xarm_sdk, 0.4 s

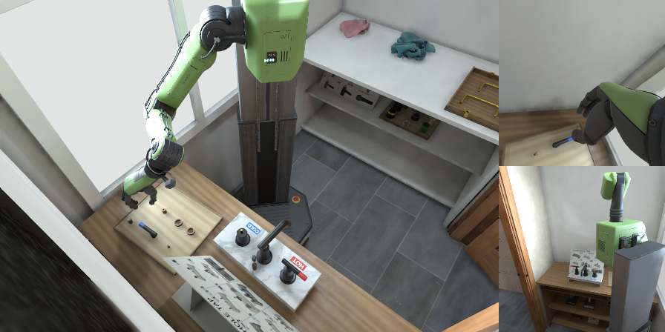R 408 -450 296, 3 -8 -100, 10 -99 8, 33, tips 15 23 124, 24 71 125, 7 71 125, -10 40 66. Camera 979 -144 1160, -61 3 -79, 9 99 -3
arm.set_servo_cartesian([408.2, -449.9, 295.5, 175.4, -1.3, 6.1])
arm.set_gripper_position(289)
arm.move_thumb(15.1, 23.0, 124.2)
arm.move_index(23.5, 70.7, 125.4)
arm.move_middle(6.7, 70.7, 125.0)
arm.move_ring(-10.4, 40.2, 66.0)

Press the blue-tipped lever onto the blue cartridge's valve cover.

arm.set_servo_cartesian([400.0, -460.6, 244.1, 174.7, 1.9, 17.4])
arm.move_thumb(15.7, 23.5, 124.4)
arm.move_index(23.5, 70.9, 125.5)
arm.move_middle(6.8, 70.8, 124.9)
arm.move_ring(-10.3, 40.2, 65.3)
